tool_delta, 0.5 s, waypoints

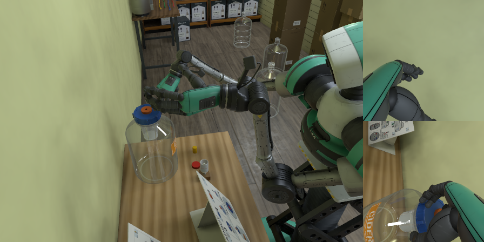R -107 682 977, -22 97 11, -51 -2 -86, 55, tips 15 13 124, 24 83 126, 7 82 126, -10 40 66, -21 39 59. L -60 330 583, -72 -16 67, 69 -13 71, 96, tips 15 12 123, 21 -106 124, 4 -106 125, -13 -107 122, -28 -104 102. Base. Camera 1763, -4 62 78, 100 7 0

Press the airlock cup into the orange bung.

R652483614499496492499t500500500i499498500m500500500l501500499 L499499501500500500500 B500500500
